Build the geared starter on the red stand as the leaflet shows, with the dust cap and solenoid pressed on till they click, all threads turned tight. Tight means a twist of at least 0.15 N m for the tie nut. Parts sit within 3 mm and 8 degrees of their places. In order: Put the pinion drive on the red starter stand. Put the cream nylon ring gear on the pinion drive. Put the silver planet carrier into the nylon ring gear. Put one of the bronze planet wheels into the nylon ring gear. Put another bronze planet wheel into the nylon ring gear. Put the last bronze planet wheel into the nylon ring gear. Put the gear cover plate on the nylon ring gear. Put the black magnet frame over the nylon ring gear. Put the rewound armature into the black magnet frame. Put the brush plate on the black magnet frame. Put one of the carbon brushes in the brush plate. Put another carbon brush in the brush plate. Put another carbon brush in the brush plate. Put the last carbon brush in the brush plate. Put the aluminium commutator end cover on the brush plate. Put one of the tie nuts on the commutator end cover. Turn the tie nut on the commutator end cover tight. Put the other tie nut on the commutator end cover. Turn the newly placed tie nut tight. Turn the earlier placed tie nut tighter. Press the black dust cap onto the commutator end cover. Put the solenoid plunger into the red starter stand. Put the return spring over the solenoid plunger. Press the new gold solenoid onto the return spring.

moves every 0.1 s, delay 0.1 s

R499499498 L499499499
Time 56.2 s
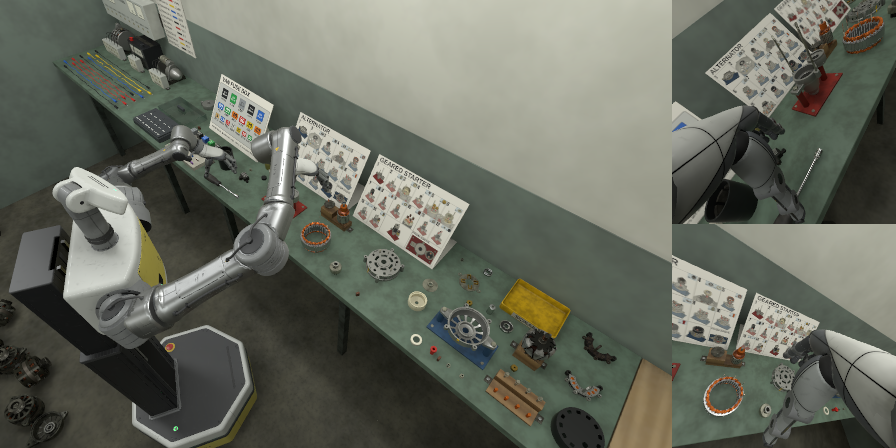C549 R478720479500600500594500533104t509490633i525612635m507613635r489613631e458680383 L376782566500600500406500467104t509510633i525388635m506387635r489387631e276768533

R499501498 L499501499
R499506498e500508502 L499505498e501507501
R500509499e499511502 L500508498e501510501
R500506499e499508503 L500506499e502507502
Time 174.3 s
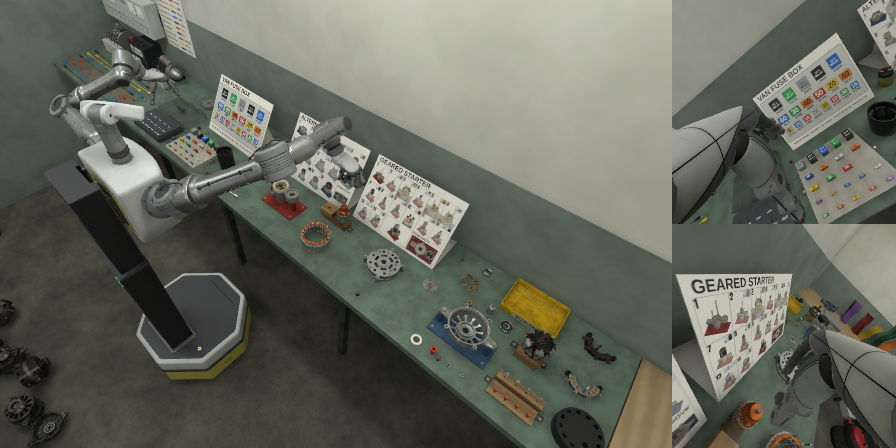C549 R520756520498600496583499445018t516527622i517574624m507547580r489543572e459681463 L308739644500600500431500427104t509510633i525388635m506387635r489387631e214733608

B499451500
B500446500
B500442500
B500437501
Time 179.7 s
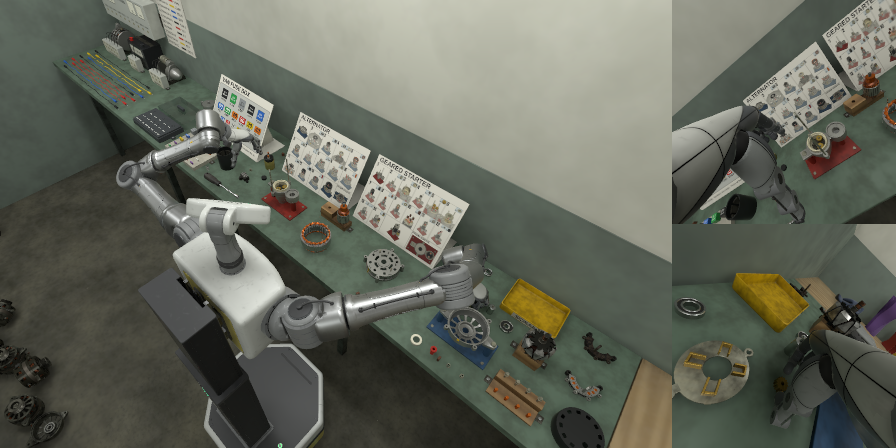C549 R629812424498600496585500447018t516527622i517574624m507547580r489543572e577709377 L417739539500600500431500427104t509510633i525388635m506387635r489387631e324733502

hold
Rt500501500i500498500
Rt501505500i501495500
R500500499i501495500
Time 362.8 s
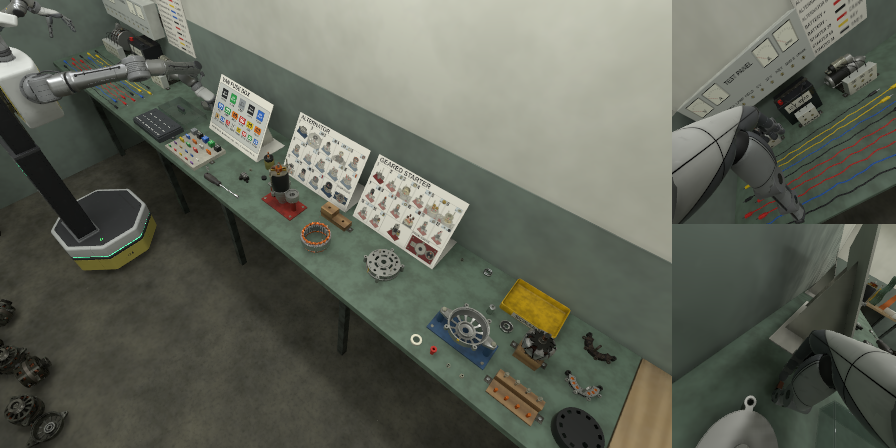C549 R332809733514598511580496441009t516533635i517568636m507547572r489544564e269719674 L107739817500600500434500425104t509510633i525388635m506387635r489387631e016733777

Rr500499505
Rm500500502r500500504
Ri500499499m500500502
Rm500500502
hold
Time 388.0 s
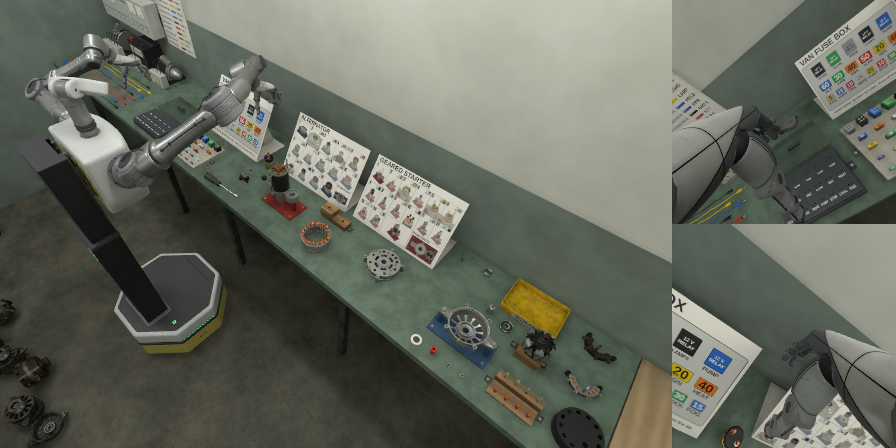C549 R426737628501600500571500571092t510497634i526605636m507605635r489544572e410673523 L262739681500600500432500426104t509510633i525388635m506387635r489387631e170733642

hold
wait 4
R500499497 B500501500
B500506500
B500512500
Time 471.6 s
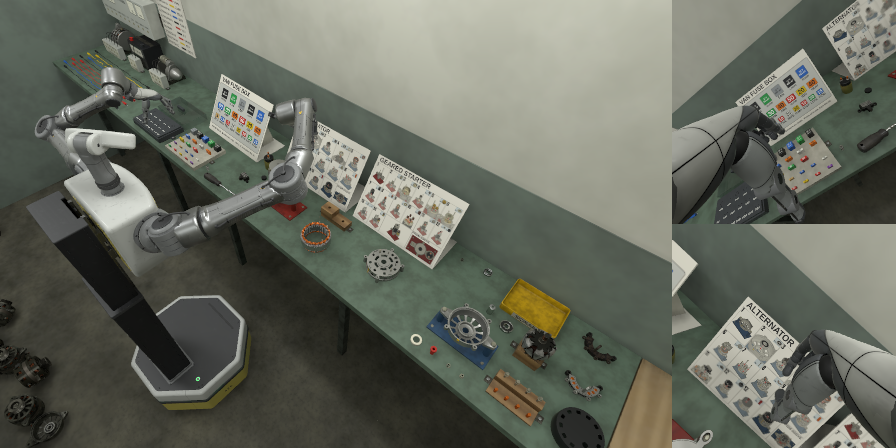C549 R475740570503600503553496584012t516531623i518570624m507547580r489544571e469700459 L312739607500600500432500426104t509510633i525388635m506387635r489387631e220732568

B506446501
B507442501
B508439501
B508436501
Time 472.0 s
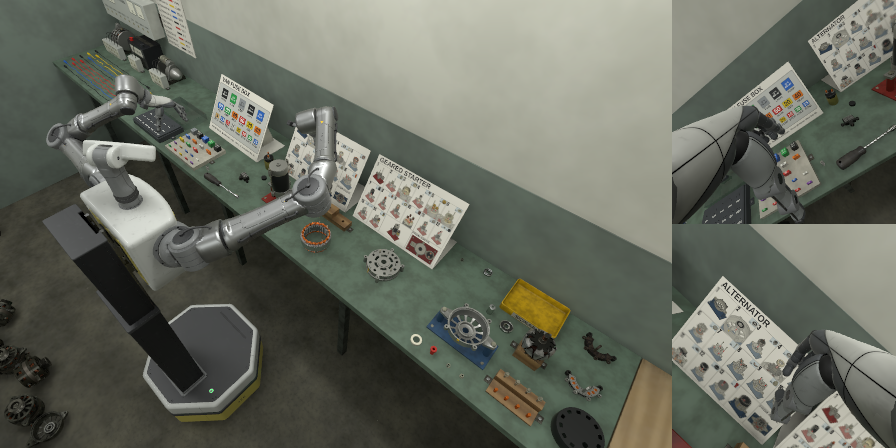C549 R494740556503600503553496585012t516531623i518570624m507547580r489544571e488700446 L331739593500600500432500426104t509510633i525388635m506387635r489387631e239732554

B508433501
B508431501
B508430502
B509429502
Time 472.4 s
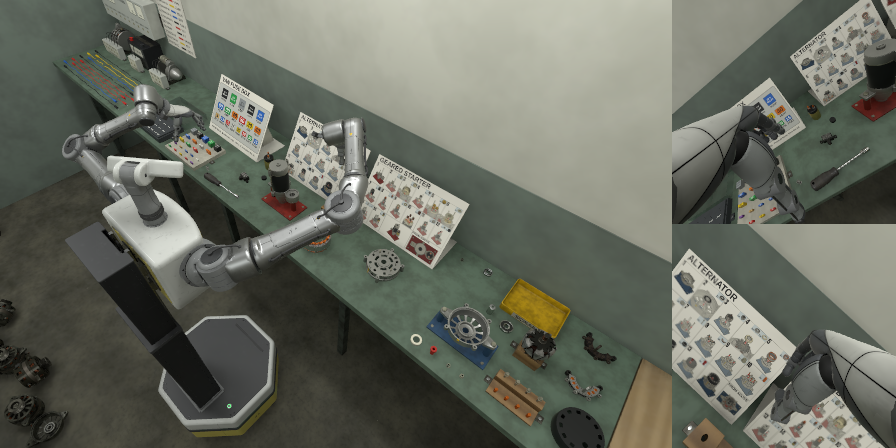C549 R517741540503600503553496585012t516531623i518570624m507547580r489544571e512700429 L355739575500600500433500426104t509510633i525388635m506387635r489387631e263732536

B509428501
B509427501
B509428502
B509428502
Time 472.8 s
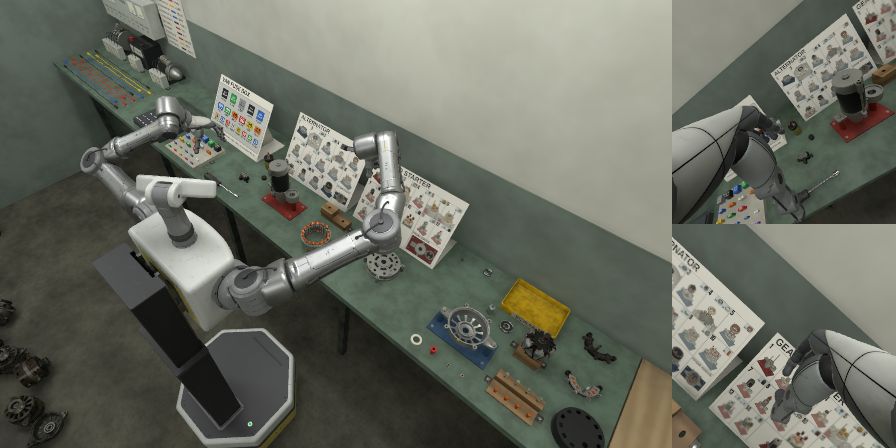C549 R543741522503600503552496585012t516531623i518570624m507547580r489544571e538700412 L380739557500600500433500426104t509510633i525388635m506387635r489387631e288733517

B508429501
B508430501
B508432501
B508434501
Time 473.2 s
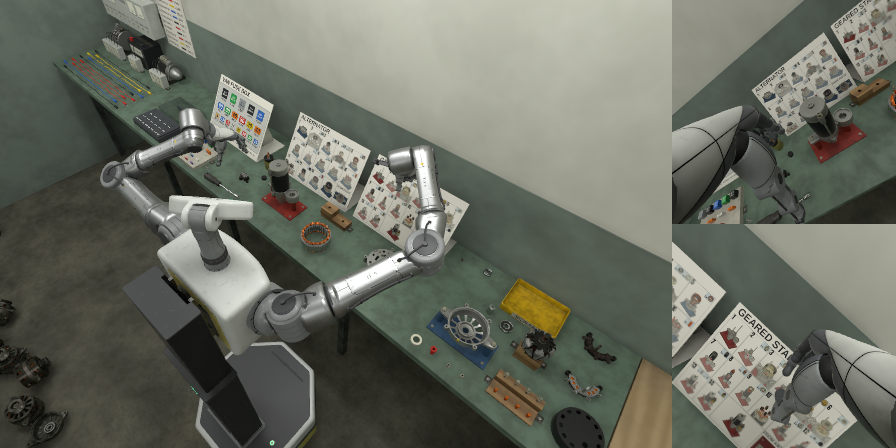C549 R568740504503600504552496585012t516531623i518570624m507547580r489544571e564700394 L405739538500600500433500425104t509510633i525388635m506387635r489387631e314733498

B508437501
B508440502
B507443502
B506446501
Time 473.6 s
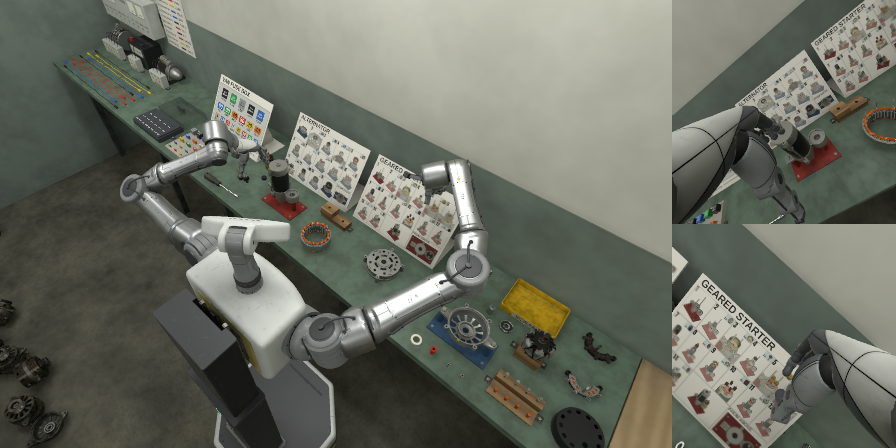C549 R594741487503600504552496586012t516531623i518570624m507547580r489544571e592700375 L431739521500600500434500425104t509510633i525388635m506387635r489387631e342733478

B506450500
B506455501
B505459501
B504464501
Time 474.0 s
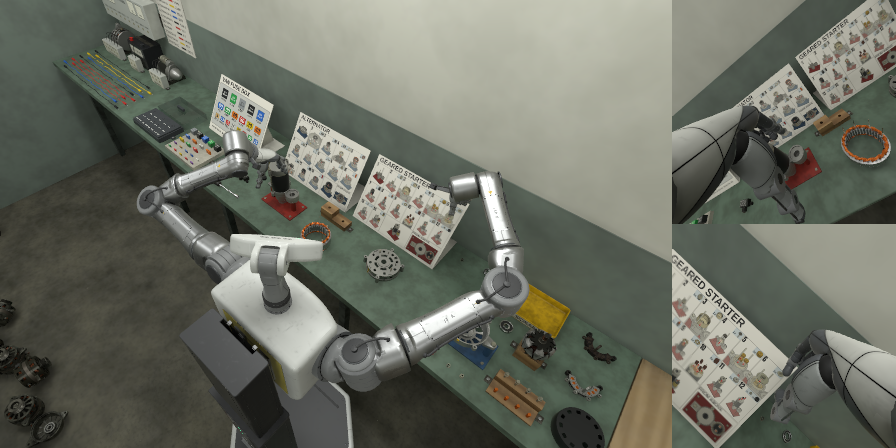C549 R610740476503600504551495586012t516531623i518570624m507547580r489544571e606700366 L446738509500600500434500425104t509510633i525388635m506387635r489387631e355733469

B503469501
B503475500
B503480500
B502485500
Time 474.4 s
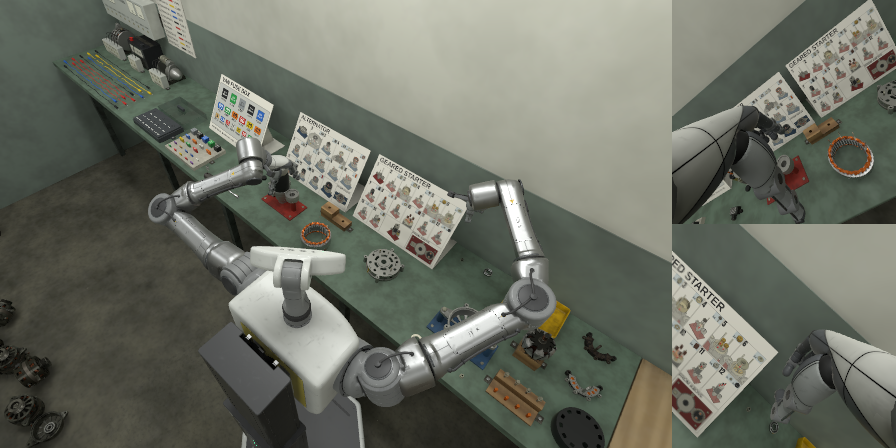C549 R622740468503600504551496586012t516531623i518570624m507547580r489544571e619700357 L458738501500600500434500425104t509510633i525388635m506387635r489387631e368733460

B501490500
hold
hold
hold
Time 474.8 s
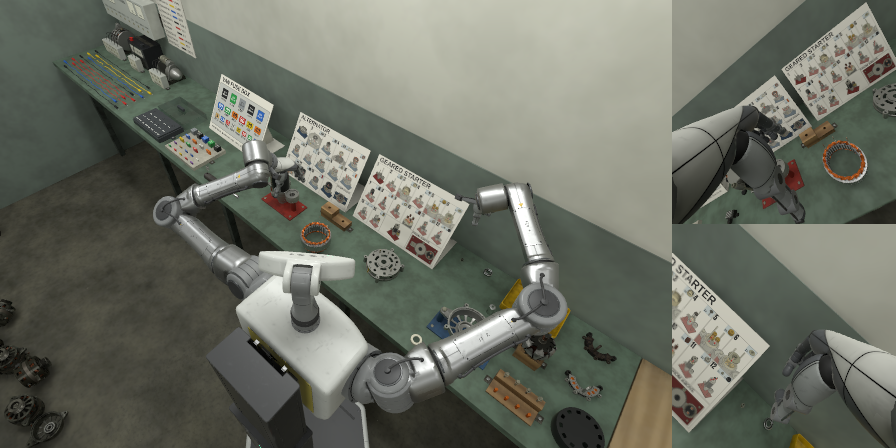C549 R625741466502600504551496586012t516531623i518570624m507547580r489544571e621700356 L462738499500600500434500425104t509510633i525388635m506387635r489387631e370733458

hold
hold
hold
hold
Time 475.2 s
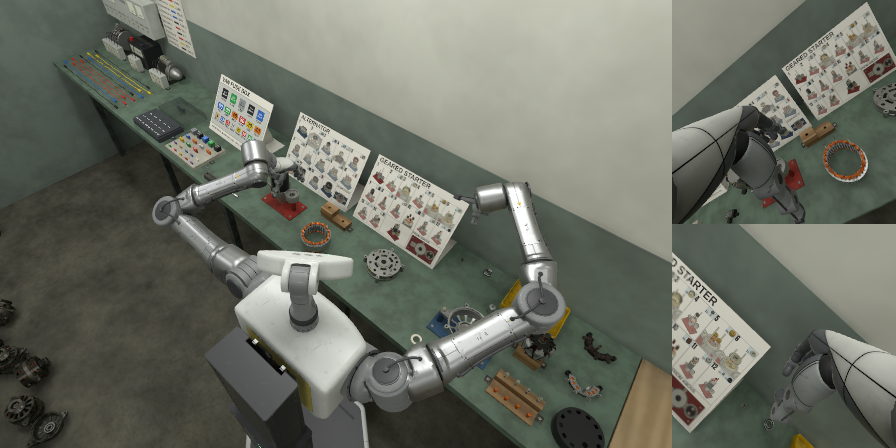C549 R624740466503600503551496586012t516531623i518570624m507547580r489544571e621700356 L461739499500600500434500425104t509510633i525388635m506387635r489387631e370733458

hold
hold
R502511500
R505525501
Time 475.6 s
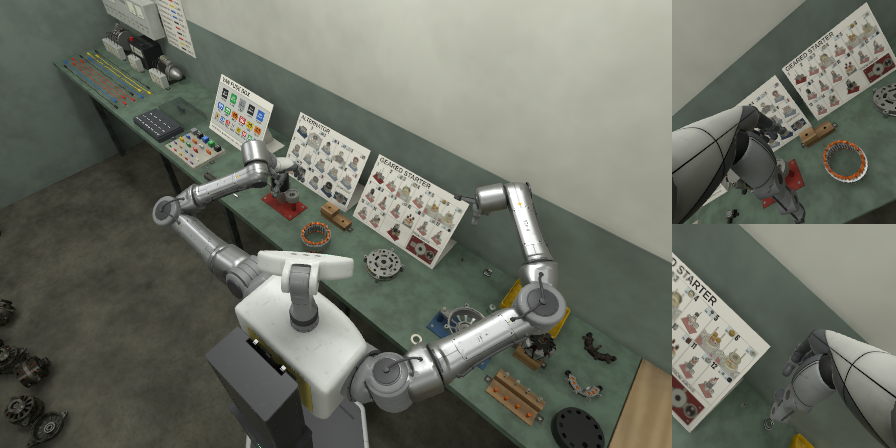C549 R624740466503600504551496586012t516531623i518570624m507547580r489544571e621700356 L461739499500600500434500425104t509510633i525388635m506387635r489387631e370733458

R507537502
R507544503
R508549503501501500500
R508552503
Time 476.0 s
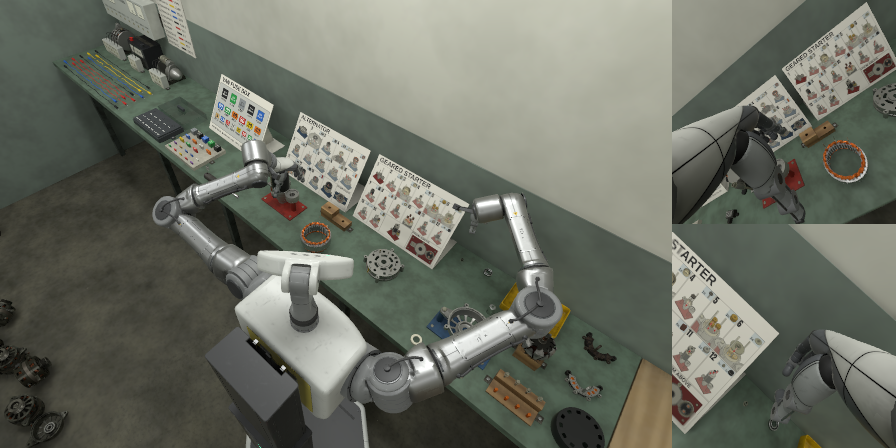C549 R628759468502600503551496586012t516531623i518570624m507547580r489544571e623710357 L461739499500600500434500425104t509510633i525388635m506387635r489387631e370733458

R508553503
R508552504
R509552504500501500500
R509552504
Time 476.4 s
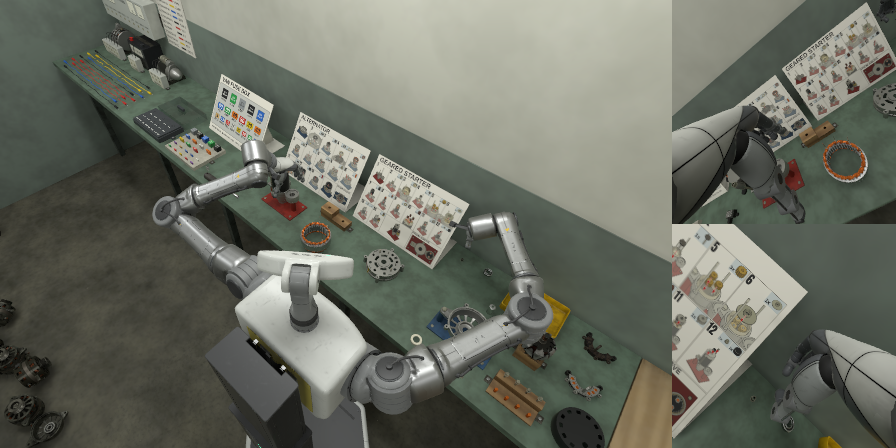C549 R631779470502600503552496585012t516531623i518570624m507547580r489544571e623720360 L461739499500600500434500425104t509510633i525388635m506387635r489387631e370733458

R508548503
R506542503
R505532502
R504523501
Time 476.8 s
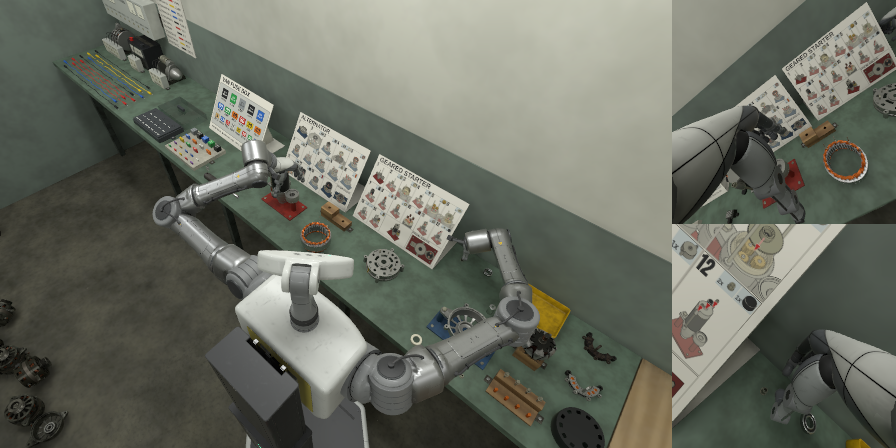C549 R634801472502600503553497585012t516531623i518570624m507547580r489544571e621731364 L461739499500600500434500425104t509510633i525388635m506387635r489387631e370733458

R502511499
R501502499501501500500
hold
hold
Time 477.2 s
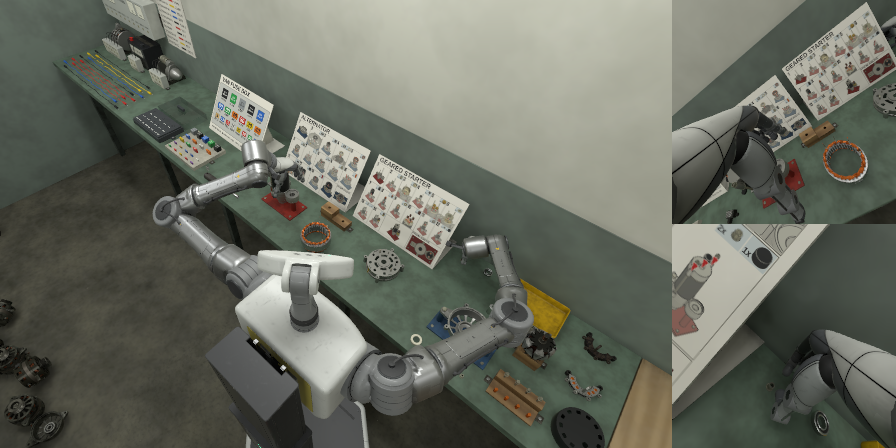C549 R635807473502600503553496585012t516531623i518570624m507547580r489544571e620735365 L461739499500600500434500425104t509510633i525388635m506387635r489387631e370733458

hold
R500499498
R498503499500501500500
R496510501500503500500
R495514502500503500500
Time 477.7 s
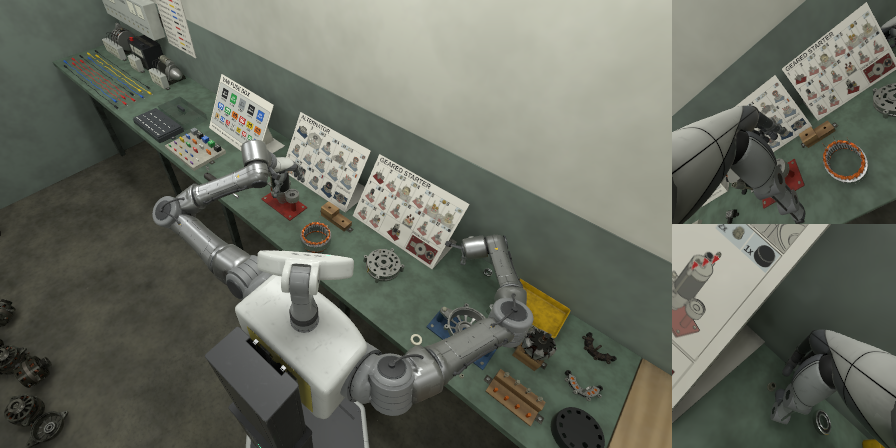C549 R635809473502600503555496583012t516531623i518570624m507547580r489544571e619736366 L461739499500600500434500425104t509510633i525388635m506387635r489387631e370733458

R497514501
R499511499
hold
hold
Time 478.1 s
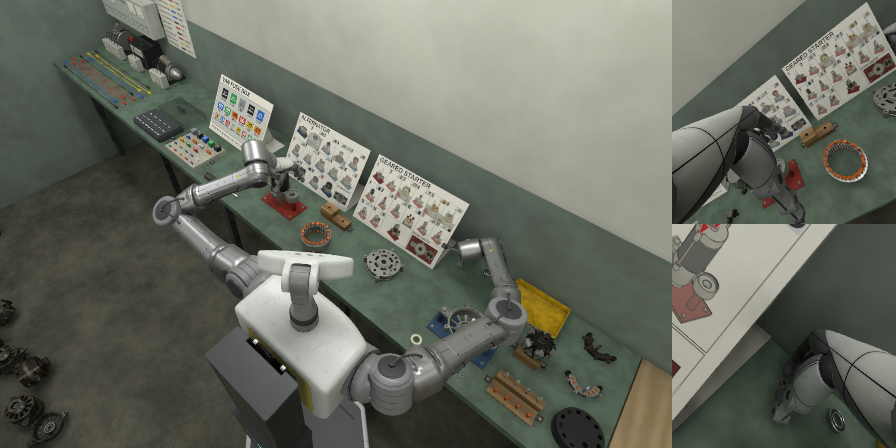C549 R634814474502600503556496583011t516531622i518570624m507547580r489544571e618738367 L461739499500600500434500425104t509510633i525388635m506387635r489387631e370733458

Rt500501500i500498500
Rt501505500i501495500
hold
Ri500495500
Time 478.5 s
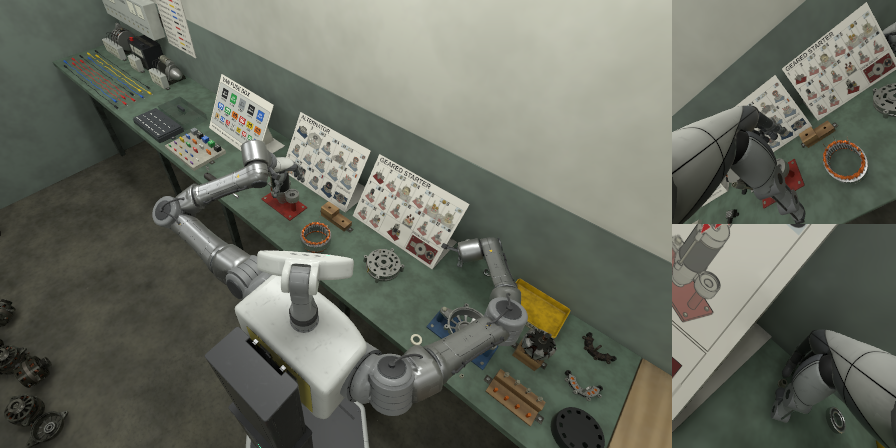C549 R634814474502600503556496583007t517534622i519567624m507547580r489544571e618739367 L461739499500600500434500425104t509510633i525388635m506387635r489387631e370733458

Rt501504500i500496500
R500500498t501504500i500496500
Rt501504500i501496500
Rt499500500i500500501
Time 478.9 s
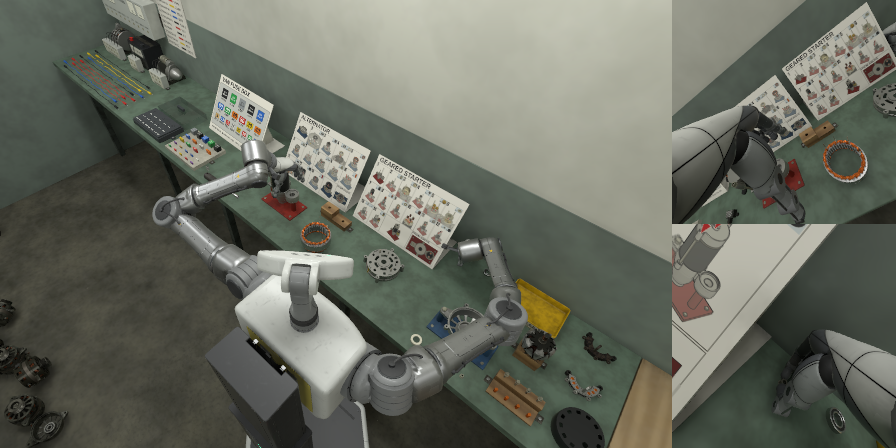C549 R634814474502600503556496583000t518539622i519563624m507547580r489544571e618739367 L461739499500600500434500425104t509510633i525388635m506387635r489387631e370733458

Rt500502499i500497499m500500499r500500499
Rt500504498i500496498m500500496r500500497
hold
Rt501505499m500500497r500500497
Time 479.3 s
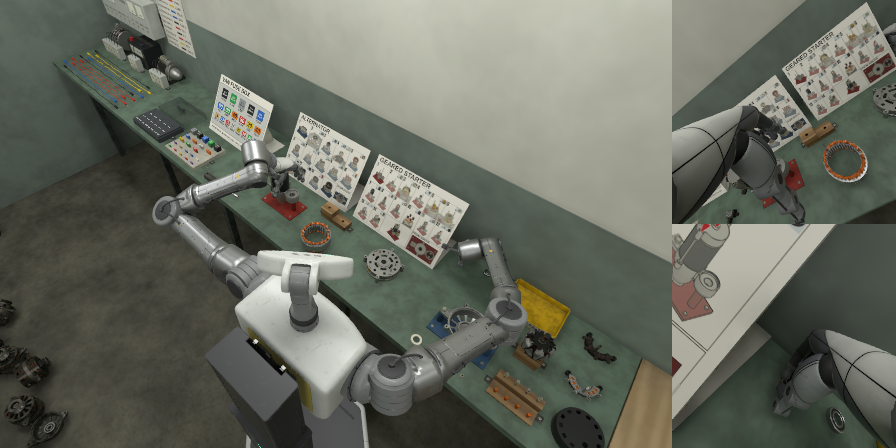C549 R634814474502600503556496583000t518539622i519562623m507547577r489544569e618739367 L461739499500600500434500425104t509510633i525388635m506387635r489387631e370733458

Rm500500497r500500497
Rm500500497r500500497
Rm500500497r500500497
Ri501496498m500500497r500501497
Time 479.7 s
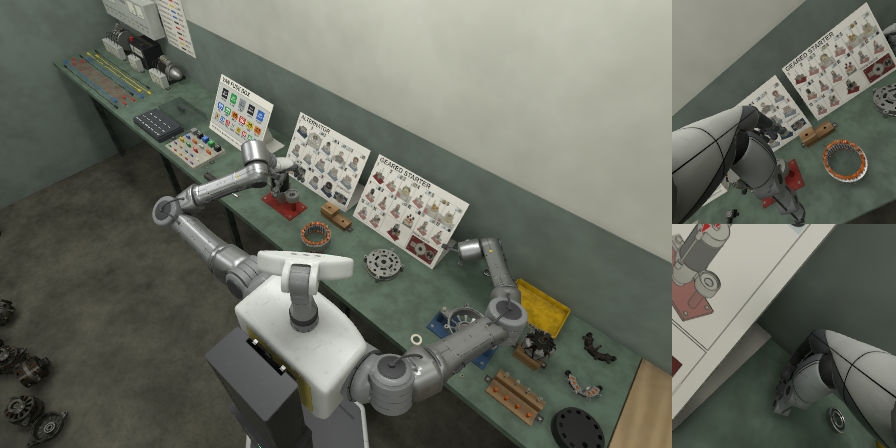C549 R634814474502600503556496583000t518539622i519562623m507547573r489544565e618739367 L461739499500600500434500425104t509510633i525388635m506387635r489387631e370733458

hold
R500498499m500501498r500501498
R500487498
R499472497
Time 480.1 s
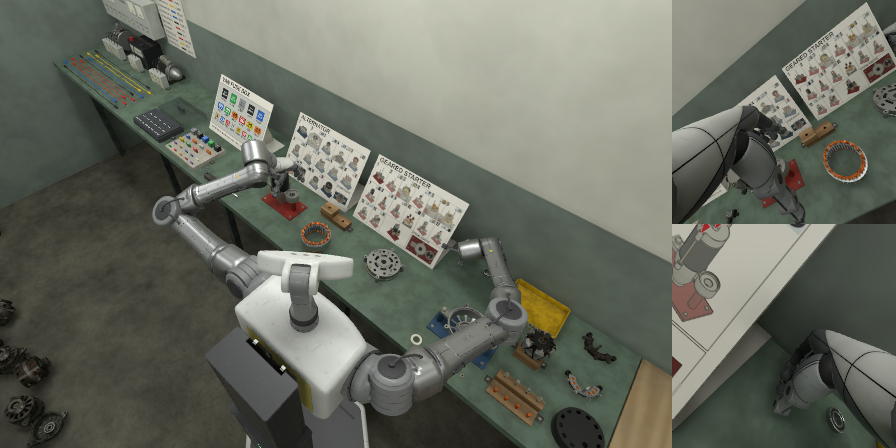C549 R634812474502600503556496583000t518539622i519562623m507548570r489545562e619737367 L461739499500600500434500425104t509510633i525388635m506387635r489387631e370733458

R498460494
R495453491500498500500
R493452484499496501500
R491453479499495501500
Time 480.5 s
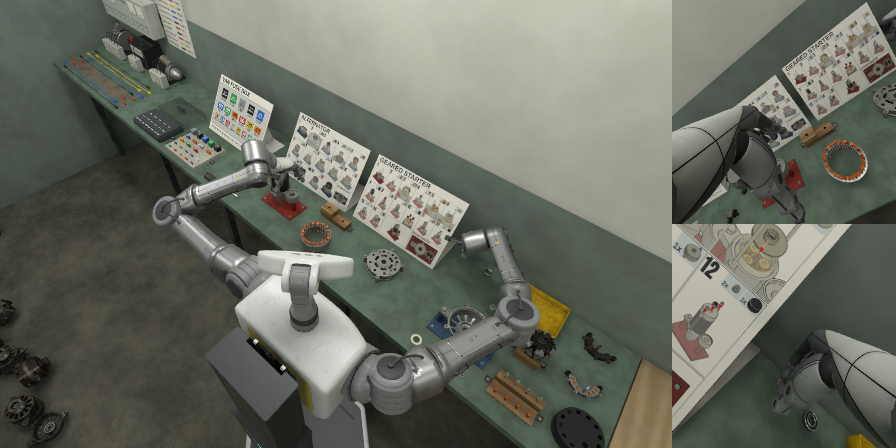C549 R632796471503600504554496584000t518539622i519562623m507548570r489545562e621729363 L461739499500600500434500425104t509510633i525388635m506387635r489387631e370733458

R489456474499494501500
R487459470499494501500
R485461467499493501500
R484462466499492501500
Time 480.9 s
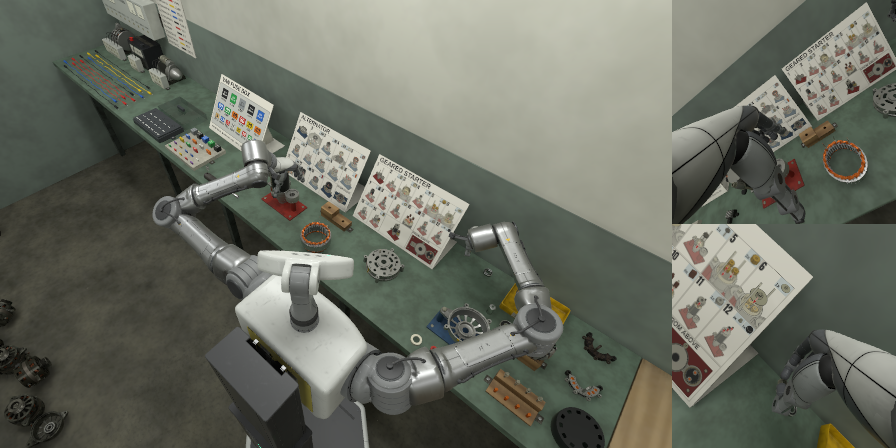C549 R627777460502600503547496588000t518539622i519562623m507548570r489545562e626718351 L461739499500600500434500425104t509510633i525388635m506387635r489387631e370733458

R484463466498492501500
R484463465498492501500
R485464466498492502500
R485464466498492502500
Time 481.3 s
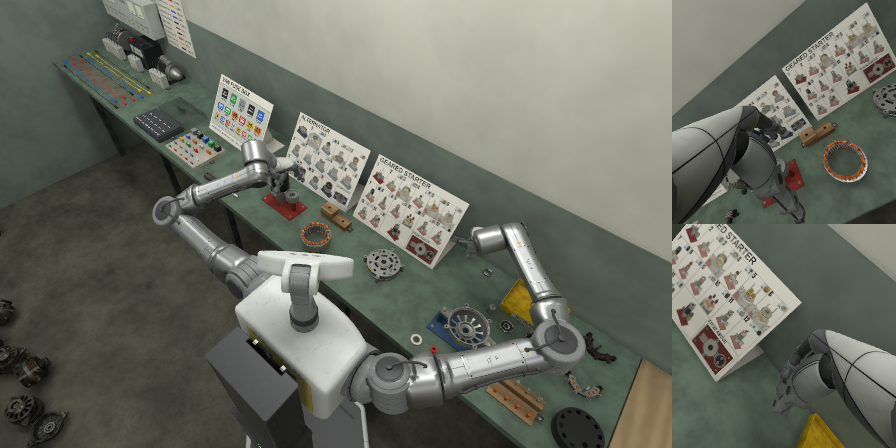C549 R620762445502600502536497593000t518539622i519562623m507548570r489545562e628710337 L461739499500600500434500425104t509510633i525388635m506387635r489387631e370733458

R486466468499492501500
R487470471499493501500
R490476478499495501500
R493483484499497501500
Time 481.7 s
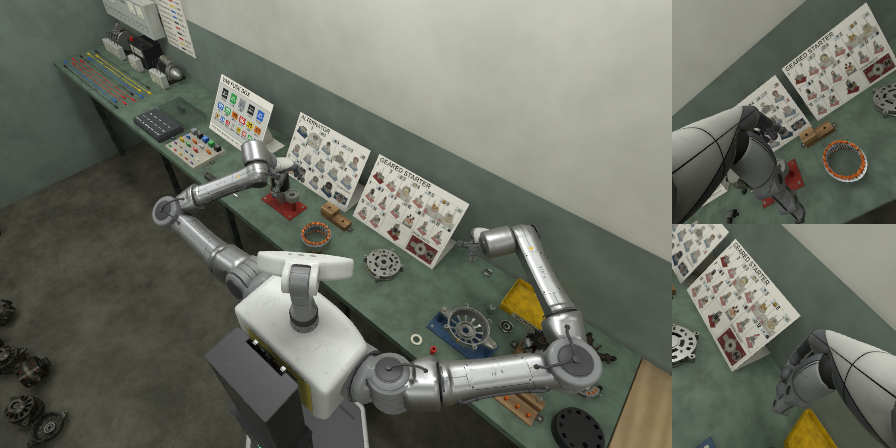C549 R614748432501600501526498597000t518539622i519562623m507548570r489545562e628703324 L461739499500600500434500425104t509510633i525388635m506387635r489387631e370733458

R496490491499498501500
hold
hold
hold
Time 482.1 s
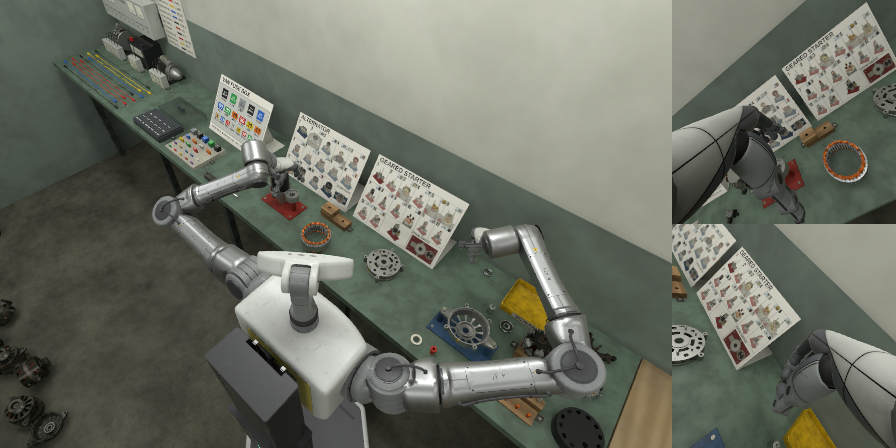C549 R613745429500600501524499597000t518539622i519562623m507548570r489545562e628702321 L461739499500600500434500425104t509510633i525388635m506387635r489387631e370733458

hold
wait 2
R499499499
hold
R500499499
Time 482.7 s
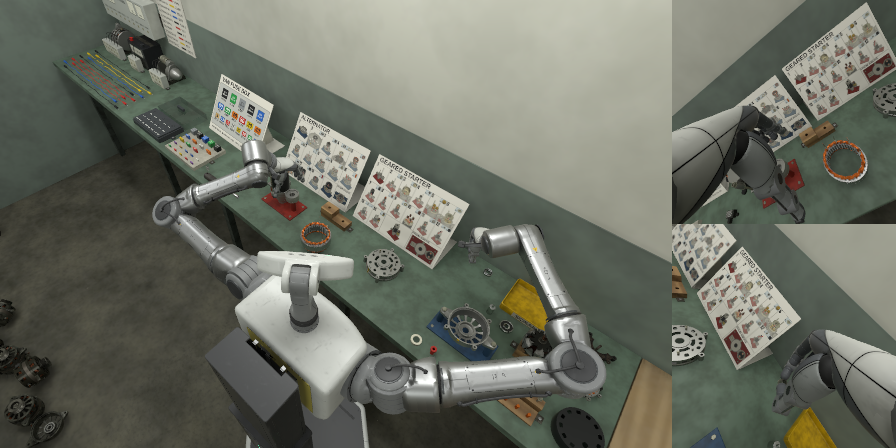C549 R612745430500600500524500597000t518539622i519562623m507548570r489545562e628702321 L461739499500600500434500425104t509510633i525388635m506387635r489387631e370733458

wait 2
B500501500
B500505500
B500510500
B499515500
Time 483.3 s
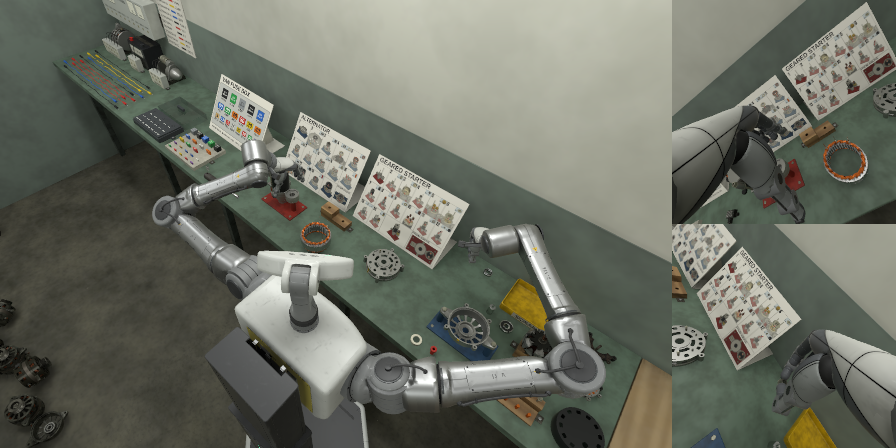C549 R612745430500600500524500597000t518539622i519562623m507548570r489545562e627702321 L461738499500600500434500425104t509510633i525388635m506387635r489387631e369733459

B499520500
B499526499
B499531499
B499535499
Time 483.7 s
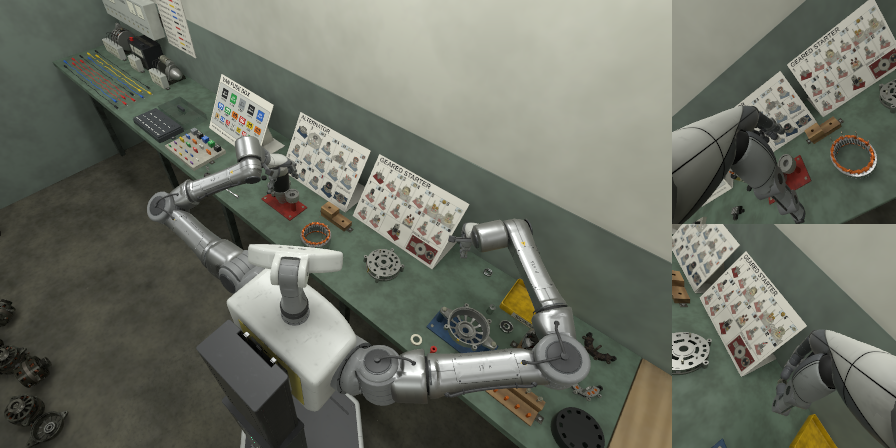C549 R605745435500600500524500597000t518539622i519562623m507548570r489545562e621702327 L454738505500600500434500425104t509510633i525388635m506387635r489387631e363733464

B499539500
B498544500
B498548499
B498551499
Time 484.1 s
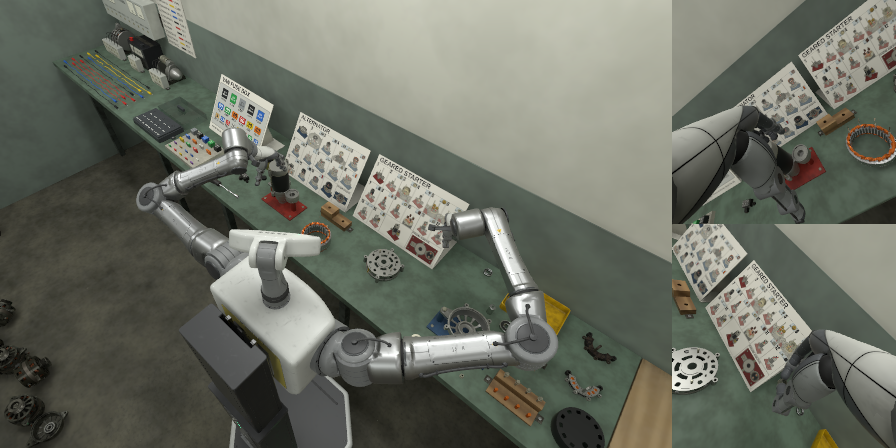C549 R592745446500600500524500597000t518539622i519562623m507548570r489545562e607702337 L441738516500600500434500425104t509510633i525388635m506387635r489387631e349733475

B498555499
B498559499
B497562499
B497564499
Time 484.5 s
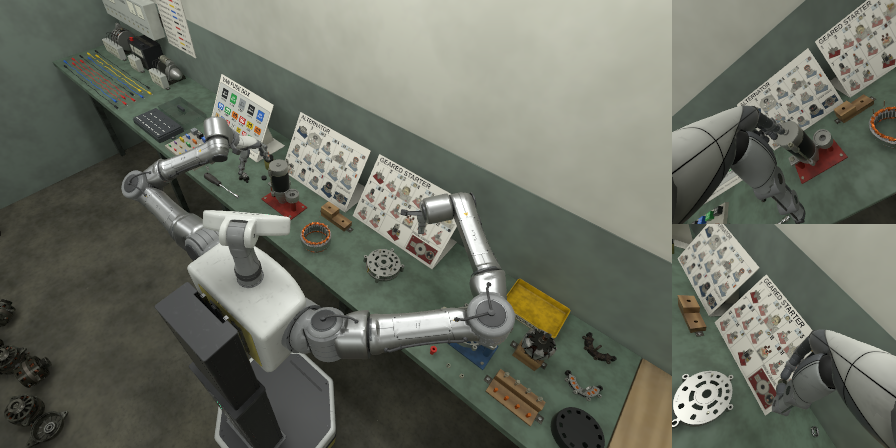C549 R574745461500600500524500597000t518539622i519562623m507548570r489545562e589702352 L423739531500600500434500425104t509510633i525388635m506387635r489387631e331733491

B498566499
B498568499
B497569499
B497571499
